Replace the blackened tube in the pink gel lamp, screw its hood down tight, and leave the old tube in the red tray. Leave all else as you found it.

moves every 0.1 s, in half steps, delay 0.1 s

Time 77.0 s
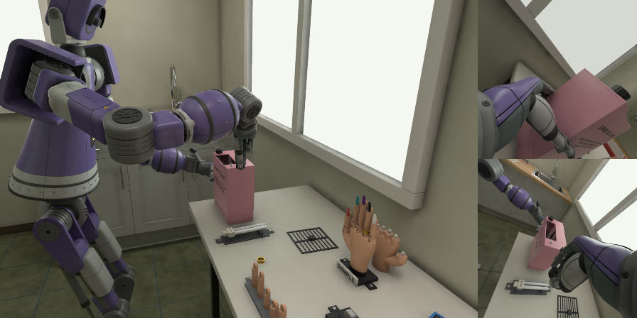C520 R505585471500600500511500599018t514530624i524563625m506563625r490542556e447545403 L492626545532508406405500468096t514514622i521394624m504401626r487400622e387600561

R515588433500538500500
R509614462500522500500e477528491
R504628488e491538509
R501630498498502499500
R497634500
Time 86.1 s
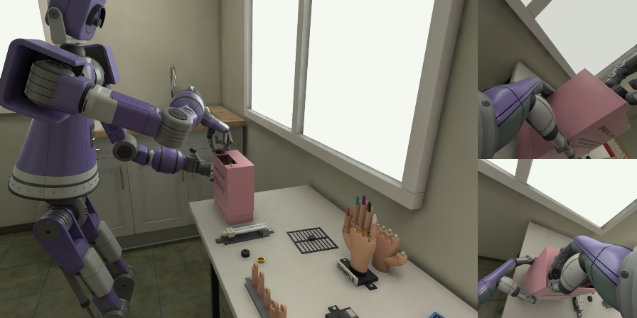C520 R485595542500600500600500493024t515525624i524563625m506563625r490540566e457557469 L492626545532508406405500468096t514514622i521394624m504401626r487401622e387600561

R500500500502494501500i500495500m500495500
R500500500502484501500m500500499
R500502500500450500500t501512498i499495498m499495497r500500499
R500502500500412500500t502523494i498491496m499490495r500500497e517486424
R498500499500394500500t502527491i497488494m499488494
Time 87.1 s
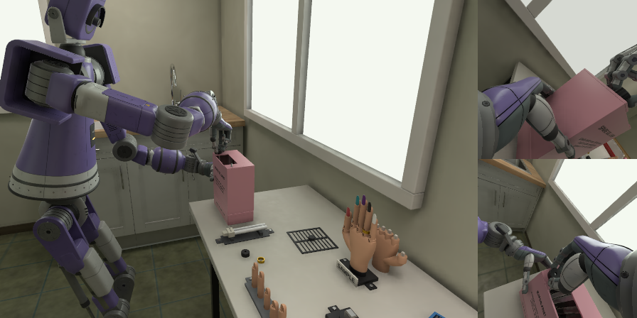C520 R485595542500600500543500590017t517528624i524560625m507559625r490540560e461551447 L491626545532508406405500468096t514515622i521394624m504401626r487401622e387600561

R504500498500404500500r500501497
R504500498500406500500
R504500498502416501500e503486556
R501500498502450501500t499526490r500501499
hold
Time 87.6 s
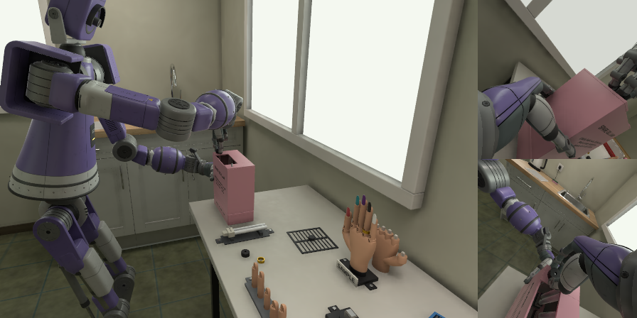C520 R485595542500600501465499594017t517528624i524560625m507560625r490541557e462548454 L492626545532508406405501468096t515514622i521394624m504401626r487401622e387600561

hold
Rt500525491r499501499
Rt500517495i498490497m499490496r500501500 Lt500475505
R504500498497502500500t500504499i500498499m500498499r500500501
R504500498497504500500t500499500i500501500m500501500r501499501
R503500500497508500500t500499500i500501500m500501500r500499500
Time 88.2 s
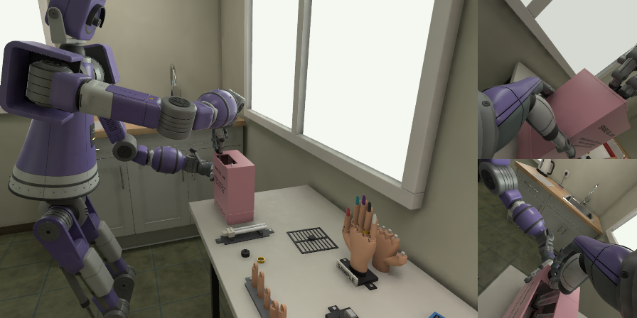C520 R485595542500600501463499593018t516528624i524561625m507560625r490542556e462547455 L492626545532508406405500468096t515514622i520394624m504401626r487401622e387600561

R501500498499520502500t500498500i499501500m500501500
R501500498500550500500t500498500i499502500m500502500
R501500498500576500500t500495500i499506500m500507500r500500502
R501500498500588500500t499497500i499507499m500508499r500499505
R500500500500590500500t499500500m500505499r500499505 Lt499475505i500511503r501505501
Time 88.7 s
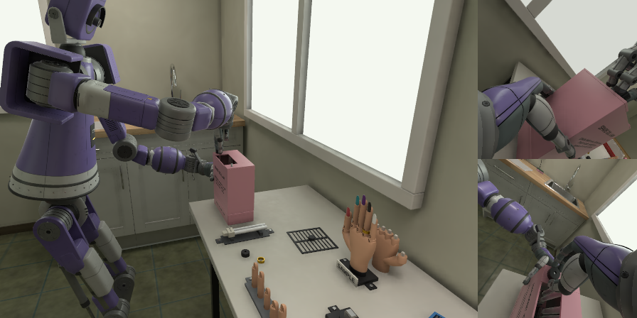C520 R485595542500600500495500600026t516524624i524565626m507565625r490541557e463546449 L492626545532508406405500468096t515515622i520394624m504401626r487401622e387600561

R499500502500594500500i500502500m500501500r500499506
R499500502500600500500i500499500r500500505
R499500502500606500500
R500500503501612498500i500499500
R502500501501614498500
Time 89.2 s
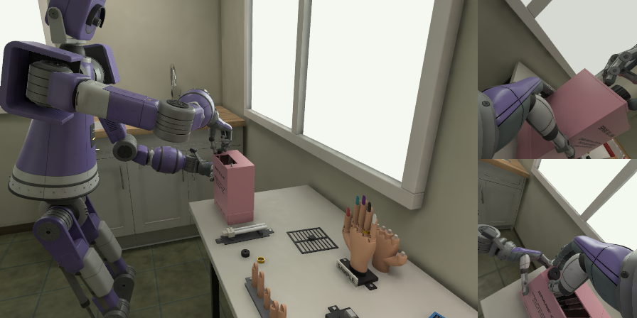C520 R485595541499600499573501569031t515524624i523569625m507569625r490540565e462548449 L492626545532508406405500468096t514515622i521395624m504401626r488400623e387600561

R502500501500614500500
R500500500499606502500e478514597
R497500500497564500500
R498500499498526499500
hold
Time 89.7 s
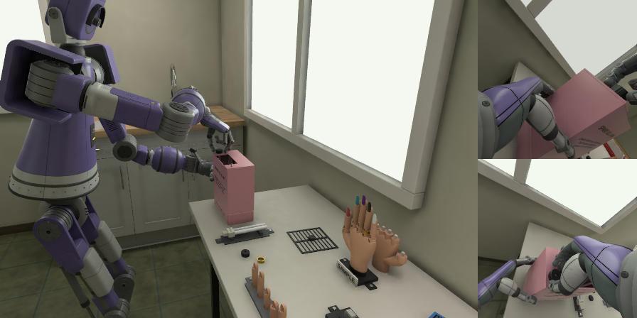C520 R485595542500600501599500489031t515524624i523569625m507569625r490541566e458552468 L492626545532508406405500468096t514515622i521395624m504401626r488400623e387600561

Lt501475505r500505501
hold
Rt500499500
R500500500499498502500t500504500i500496500m499495500
R500500500499496502500
R500500500500496500500i500496500m500495500
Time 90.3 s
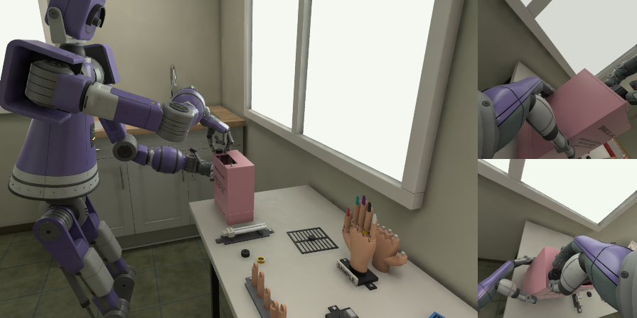C520 R485595542500600500599500487027t515525624i523567625m506567625r490541566e458552469 L492626545532509406405500468096t514514622i521395624m504401626r487400623e387600561

R500500500500496500500t500498500i500496500m500495500
R500500500500494500500i500496500m500495500
R500500500500490500500i500496500m500498500
R500502500500466500500i500496500m500501499
R500502500500432500500i500495500
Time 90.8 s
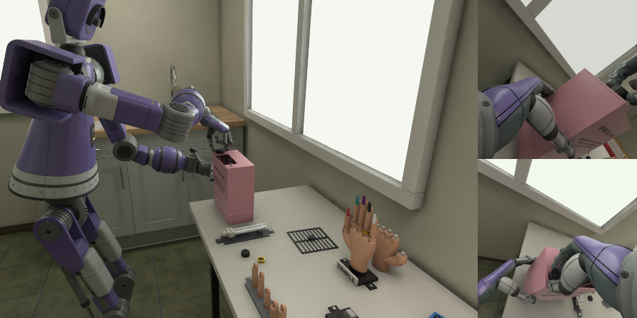C520 R485595542500600500600500494023t515524624i523562625m506562626r490541566e459552468 L492626545532508406405500468096t514514622i521395624m504401626r487400623e387600561

R500500500500406500500t501504499i500499499m500497499e520482419
R500500500500398500500t501510498i499497498m500494498r500500498
R498500499502398501500t501515497i499495498m500492498r500500497
R501498498502398501500i499493498
R501498498502400501500m500493498r500500497
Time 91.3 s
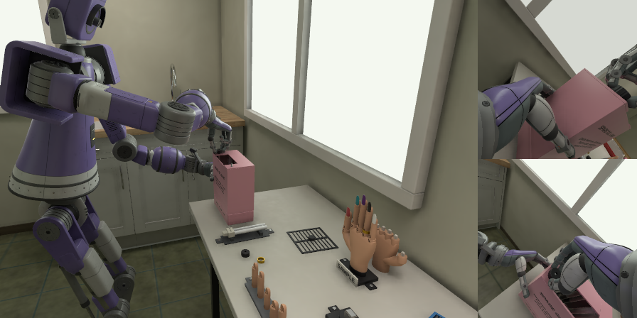C520 R485596542500600499572500570019t516527624i524561625m506560625r490541563e462549451 L492626545532509406405500468096t514514622i521395624m504401626r487401623e387600561

R503498500502404501500t499511497r500500497e508468481
R503498500502410501500
R503498500500410500500m499493497r500500497
R503500500500410500500
R503500500500404500500
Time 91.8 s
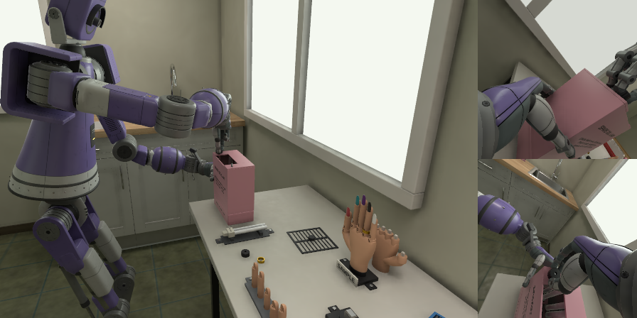C520 R485595542501600499496501600019t516528624i524561625m506560625r490541559e463544447 L492626545532508406405500468096t514514622i521395624m504401626r487401623e387600561

R503500500502406501500t498511497r500501498
R501500498500436503500
hold
Rr500501499
hold
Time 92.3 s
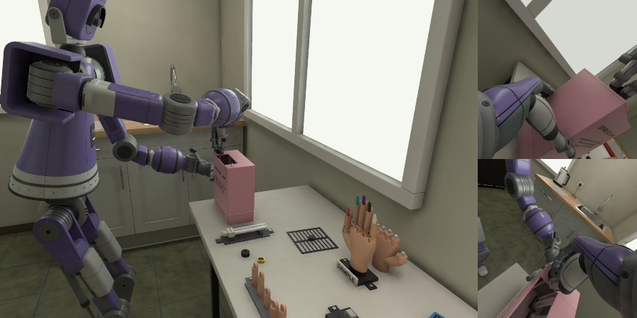C520 R485595542500600501446499584018t516528624i524561625m506560625r490542557e462545461 L492626545532509406405500468096t515514622i521395624m504401626r487401623e387600561

Rt499508498i499494498m500494498
R503498500500504500500t500503499i500498499m500498499
R503498500500514500500t500499500i500501500m500501500r500499501
R502500497498546499500t500499500i500501500m500501500e505496455
R502500497497578500500t500498500i500502500m500502500
R501500498500590500500t500497500i500502500m500502500
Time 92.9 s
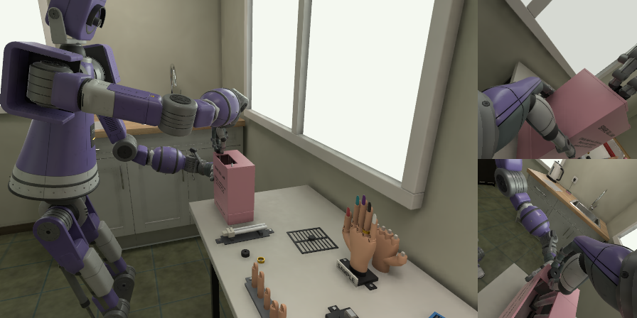C520 R485595542500600500459500591022t516526624i524563626m506562625r490542557e463545457 L492626545532508406405500468096t515514622i521395624m504401626r487401623e387600561

R500502500502592501500t500497500i499503499m500503499
R497500500502590501500t500499500e501494467
R497498500502590501500t500501500i500502500m500502500
R499500502500594500500i500503500m500504500r500499504
R502500501500596500500t499500501r500499506
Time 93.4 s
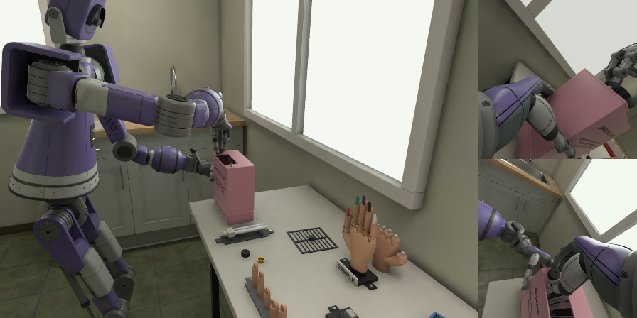C520 R485595542500600500538500593028t516524624i524567625m506566625r490541557e463543445 L492626545532508406405500468096t514514622i521395624m504401626r487400623e387600561

R500500503500600500500i500501500m500503500
R502498501500600500500r500500505
R500500500500602500500
R502500501498602499500e486512586
R500500500498576499500r500500501
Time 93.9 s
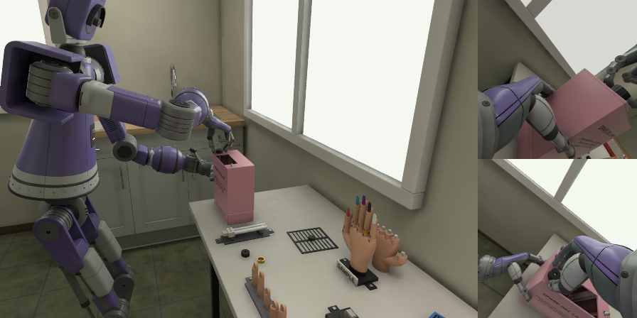C520 R485595542499600501595500530030t515524625i524569625m506569625r490540565e462549457 L492626545532509406405500468096t514514622i521395624m504401626r487400623e387600561

R499500502498538499500
hold
Lt500474505i500508503
hold
R500500500
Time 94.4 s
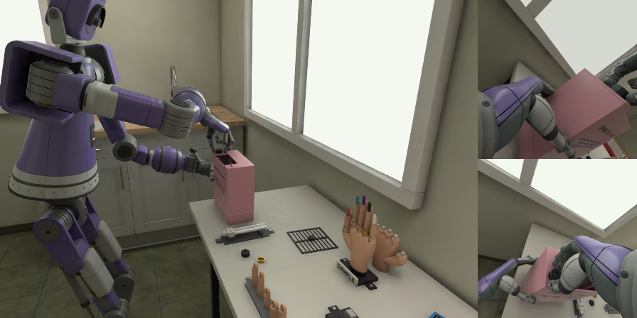C520 R485595542500600501600500497030t515524625i524569625m506569625r490540566e460549466 L492626545532508406405500468096t514514622i521394624m504401626r487400623e387600561

Rt500505499i500498500m500498500
Rt500506499i500496500m500496500
R501500498500496500500t500506500
Rt500499500i500496500m500496500
R501500498500494500500t500499500i500496500m500496500
R500500500500492500500i500496500m500496500
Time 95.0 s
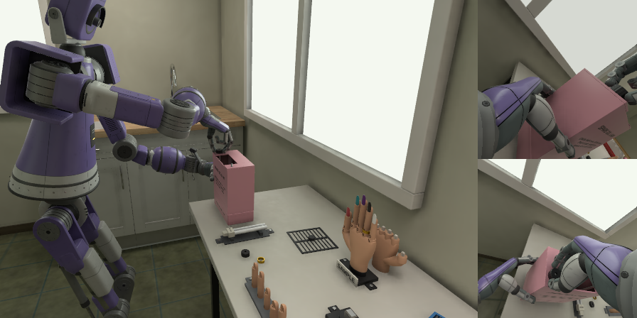C520 R485595542500600500600500499024t516526625i524564625m506565625r490540566e460549466 L492626545532508406405500468096t514514622i521394624m504401626r487400623e387600561

R500500500500482500500i500496500m500496500
R500500500500450500500i500495500m500498500
R500500500500418500500t500505499i499499500m500499500e514484432
R500500500500400500500t500511498i499498499m500498499r500500498
R498500499500398500500t501516496i498495498m500495498r500500497
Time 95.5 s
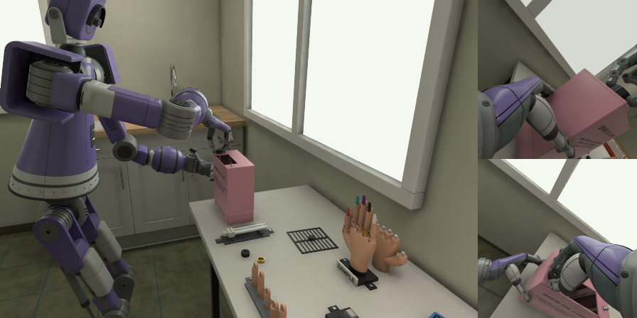C520 R485595542500600500591500541021t516526624i524562626m506561625r490540566e462548457 L492626545532508406405500468096t514514622i521394624m504401626r487400623e387600561

R500500500502398501500t500515496i499493497m500495497
R500500500502398501500t500514496i499491497m500493497r500500497
R503500500502404501500r500500497e507468483
R503500500502410501500
R503498500500414500500r500500497
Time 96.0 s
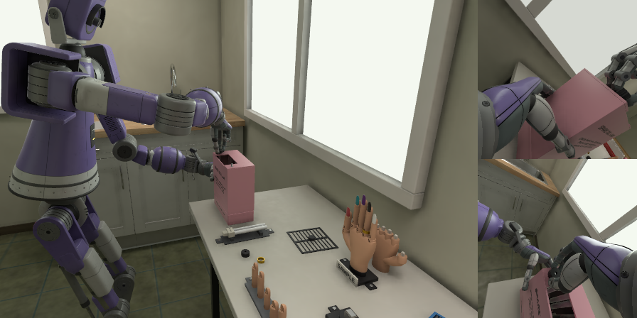C520 R485595542500600500526500597018t517529624i524562625m506561625r490540561e464542445 L492626545532508406405500468096t514514622i521394624m504401626r487400623e387600561

R502500501500412500500
R503500500500406500500
R503500500500402503500t498513497r500501498
R500500500500418503500
R500500500502452501500
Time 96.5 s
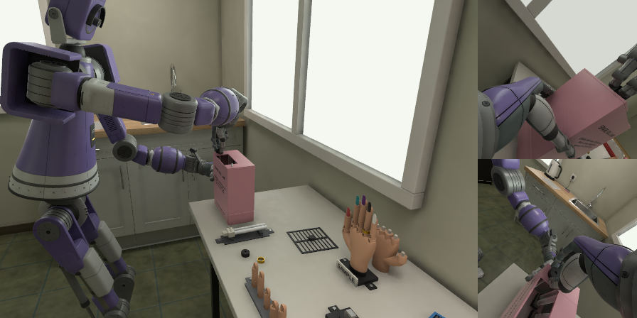C520 R485595542500600500448500586018t517529624i525562625m506561625r490541558e463544458 L492626545532508406405500468096t514514622i521394624m504400626r487400623e387600561

Rr500501499
hold
R501500498
R501500498497502500500t499507498i499495499m500496499
R501500498497506500500t500501500i500499500m500499500
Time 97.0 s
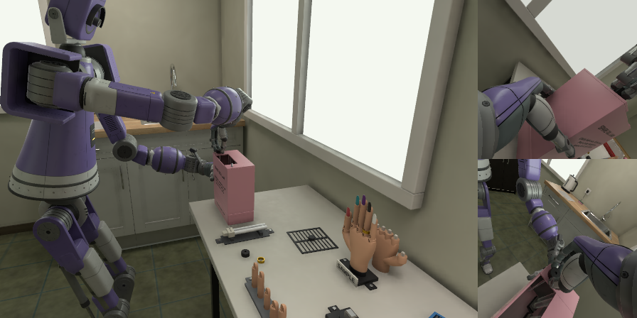C520 R485595542500600501438499578018t516529624i524562625m506561625r490542556e462544464 L492626545532508406405500468096t514514622i521394624m504400626r487400623e387600561

R503500500498526499500t500499500i500501500m500501500
R503500500500560500500t500498500i500501500m500501500e508500433 Lt501475505i500510503m501512500r500504501
R501500498500586500500t500498500i500502500m500502500
R500500497500594500500t500497500i500502500m500502500
R498500499502592501500t500497500i499505499m500506499r500499503
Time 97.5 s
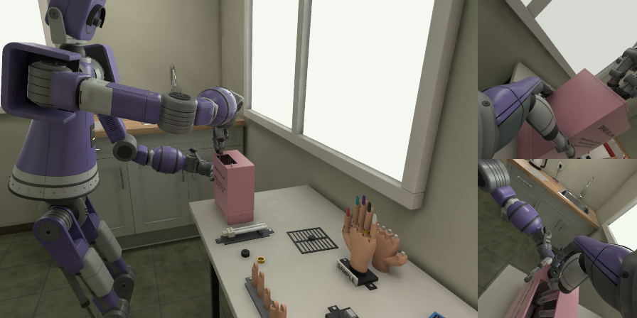C520 R485595542500600499478501598024t516526625i525565626m506564626r490542556e464543454 L492626545532508406405500468096t514514622i521394624m504401626r487400623e387600561

R499500502502588501500t499498500r500499505e501488464
R498498503502586501500r500499505
R499500502500590500500i499501500r500499506
R499500502501596498500m500500501r500499505
R499500502501602498500
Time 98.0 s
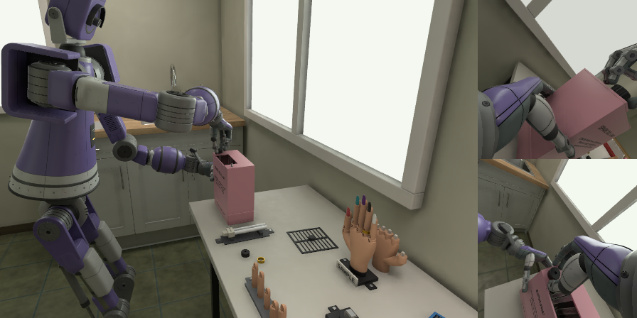C520 R485595541500600499555501584031t515524625i524570625m506570625r490540563e464541446 L492626545532508406405500468096t514514622i521394624m504401626r487400623e387600561

R502500501500604500500i500499500
R502500501500604500500
R500500500500602500500e487514584
R500500500498572499500
R500500500498536499500
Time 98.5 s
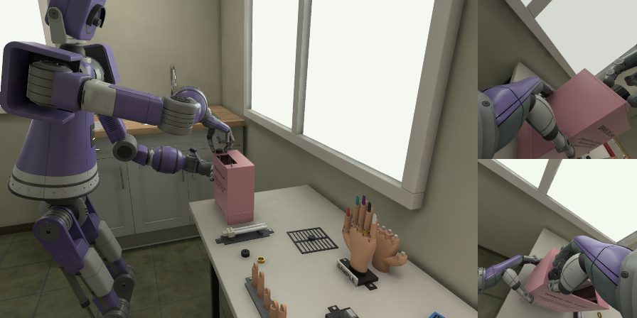C520 R485595542500600501600500510031t515524625i524569625m507569626r490540566e462546460 L492626545532508406405500468096t514514622i521394624m504401626r487400623e387600561

hold
R498500499
Rt500502500m500498500
R500500500499498502500t500506500i500496500m500494500
R500500500499496502500 Lt502475505m500512500
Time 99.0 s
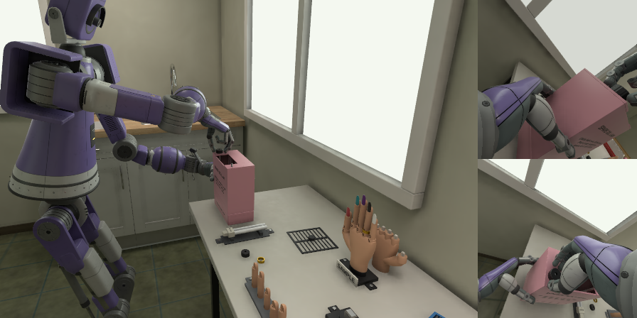C520 R485595542500600500600500502029t515525625i524569625m506568626r490540566e461546465 L492626545532508406405500468096t514514622i521394624m504401626r487400623e387600561

R501500498500496500500t500502500i500496500m500494500
R501500498500496500500t500500499i500496500m500494499
R501500498500494500500i500496500m500494499
R500500500500490500500i500496500m500499499
R500500500500464500500i500495500
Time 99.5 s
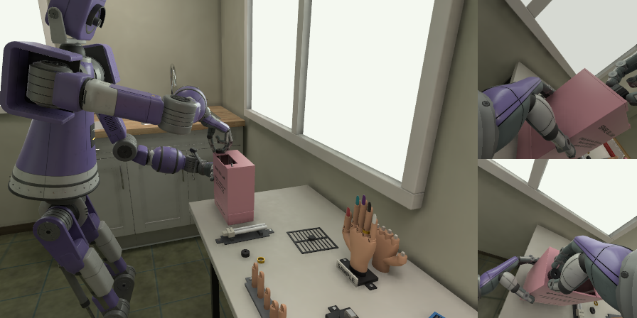C520 R485595542500600500600500507022t516525624i524562625m507561626r490540566e462546464 L492626545532508406405500468096t515514622i521394624m504401626r487400623e387600561

R500500500500428500500t499500500i500495500e513486440
R500500500500406500500t500505499i500499499m500496499
R498500499500398500500t500511498i499497498m499494498r500501498
R498500499502396501500t500516496i499495497m499493497r500500497e505480440
R500500500502400501500i499493498
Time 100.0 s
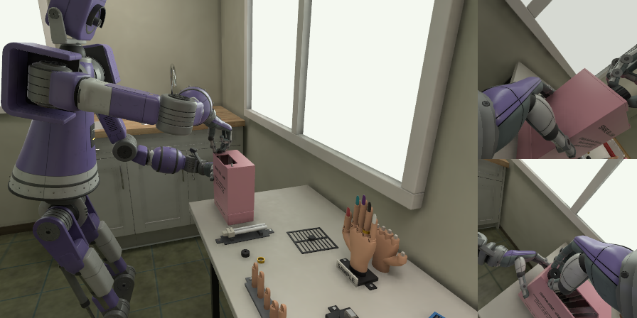C520 R485595542500600499572500569019t516527624i524561625m506561625r490541565e464544450 L492626545532508406405500468096t515514622i521394624m504401626r487400623e387600561

R501500498502406501500m500493498r500500497e505470482
R503500500502414501500r500500497
R503500500502416501500i498492498
R503500500500414500500r500500497
R503500500500412500500
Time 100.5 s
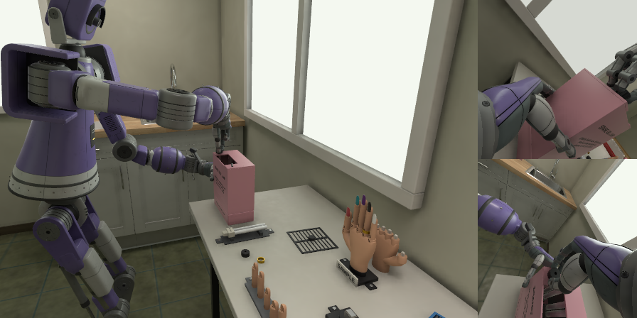C520 R485595542500600500500500600019t517528624i524562626m506560625r490540560e464539447 L492626545532508406405500468096t515514622i521394624m504401626r487400623e387600561

R503502500500406500500 Lt500475505i499510503r500503501
R501502498499402502500t498512497i499491497m500492497r500501498
R501500498499430502500
R501500498499470502500
R500500497500492500500r500501499
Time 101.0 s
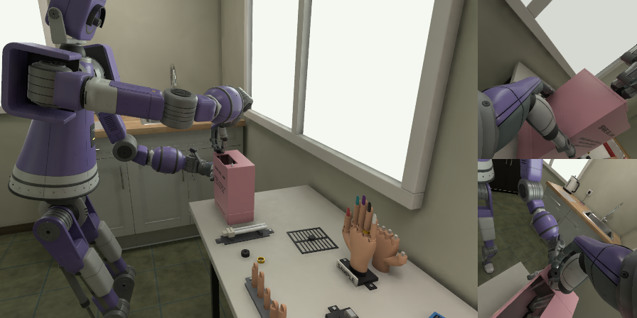C520 R485595542500600500435500576019t516528624i524561625m506560626r490541557e462542465 L492626545532508406405500468096t515514622i520393624m504401626r487400623e387600561

hold
hold
R504500498497506500500t499511497i499494498m499493497r500501499
R504500498497514500500t500505499i499497499m500497499
R504500498498548499500t500499500i500501500m500501500r500499500e509498445
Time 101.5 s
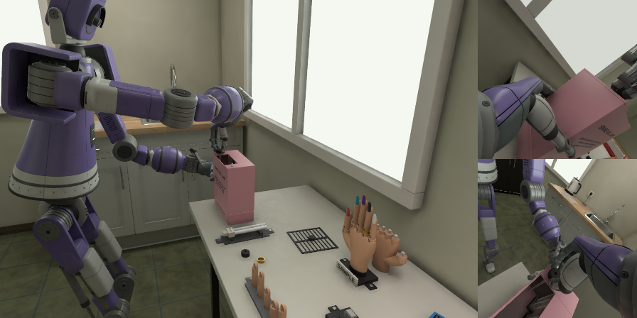C520 R485595542500600500435500576019t515528624i524561625m506561626r490543556e462542466 L492626545532508406405500468096t515514622i520393624m504400626r487400623e387600561

R502502497500580500500i500501500r500499501
R501500496500596500500t500498500i500502500m500502500
R501502498502594501500t500497500i500501500
R500500500502590501500t500495500i499504499m500504499
R497500500502586501500t500497500i499505499m500507499r500499504e501492471
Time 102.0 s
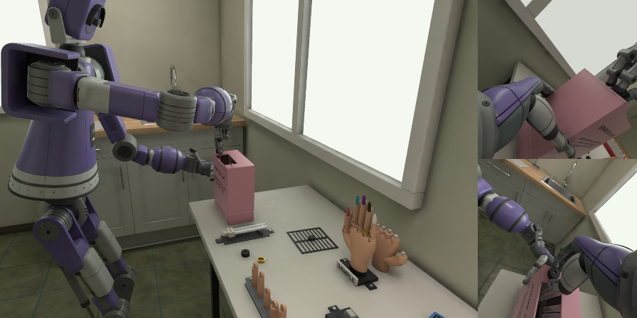C520 R485595541500600500499500600025t515525624i525565626m506564626r490542557e464541449 L492626545532508406405500468096t515514622i520393624m504401626r487400623e387600561

R497500500500586500500t500500501m500506499r500499505e495522487 Lt499475504i500512503r500502500
R499500502500590500500t500501500m500503500r500499506
R502500501500598500500i500500501r500499505
R500498503501602498500r500499504 Lr500504501
R500500503501604498500i500499500m500499500
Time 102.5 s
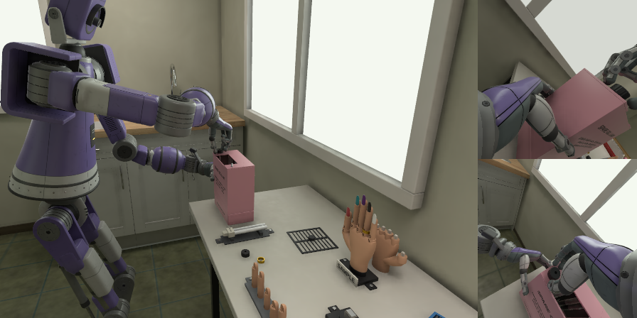C520 R485595541499600500571501570031t515524624i524570625m507570625r490540564e463544447 L492626545532509406405500468096t514513622i521395624m504400626r487399623e387600561

R500500503500606500500e491512579
R500500500498594499500r500500501
R498500499498560499500
Re498496523
hold
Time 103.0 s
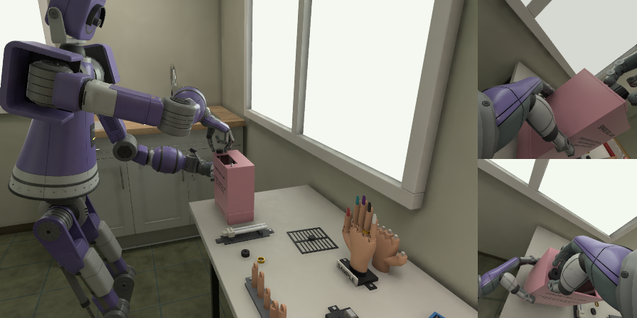C520 R485595542500600501600500505031t515524624i524569625m506569625r490540566e461548463 L492626545532508406405500468096t514512622i521395624m504400626r487399623e387600561

hold
R502500501499498502500t500502500i500497500m500497500
R503500500499496502500t500504500i500496500m500495500
R503500500500494500500i500496500m500495500
R501500498500494500500t499501500i500496500m500495500
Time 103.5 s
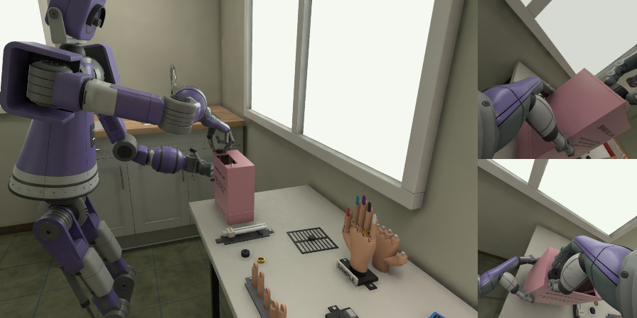C520 R485595542500600500600500506025t516526624i524566625m506566625r490540566e462546464 L492626545532509406405500468096t514512622i521395624m504400626r487399623e387600561

R501500498500494500500t499498500i500496500m500495500 Lt501477504i500510503m500514500
R501500498500486500500i500496500m500495500
R500500500500454500500t500499500i500495500m500495500
R500502500500420500500t500504499i500499499m500499499
R498502499500400500500t501510498i499497498m500497498r500501498e510482426
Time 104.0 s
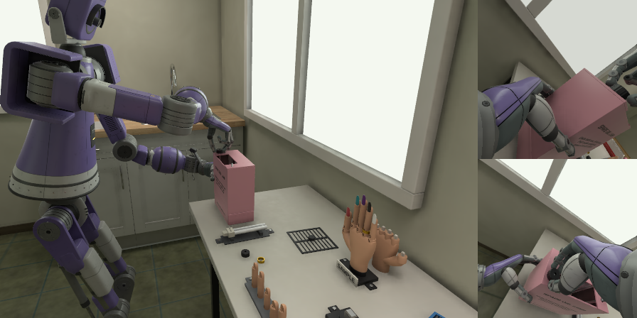C520 R486595541500600500596500529022t515524624i524562626m506559626r490540566e462546460 L492626545532508406405500468096t515513622i521394624m504400626r487399623e387600561

R498500499500396500500t501515497i499495498m499496497r500500497
R499498502502398501500i499493498m499495498r500500497
R499498502502400501500i499491498m500494498r500500497e505472472
R500498500502404501500i498490497r500500497
R500500500500412500500r500500497
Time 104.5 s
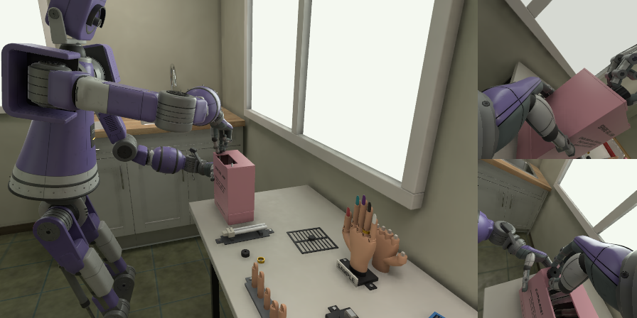C520 R486595541500600500536500593018t516529624i524563625m506559625r490540562e464541446 L492626545532509406405500468096t515513622i521394624m504400626r487399623e387600561

R500500500500412500500r500500497
R500500500500410500500
R500500497500406500500t499512497r500501497
R500500497499400502500
R500500497499414502500
